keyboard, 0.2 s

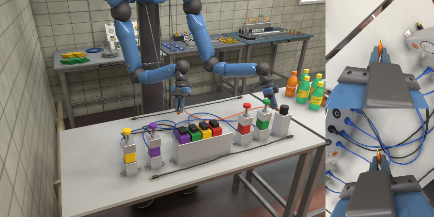R 72 644 1197, -9 90 -43, -90 11 43, 12. L 614 683 1297, 36 91 -21, -50 0 -87, 12. Base. Camera 1629, -1 47 88, 100 2 0

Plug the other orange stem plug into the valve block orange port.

R> d31 r2 s21 q9 x12 L> a6 f1 s13 e8 x12
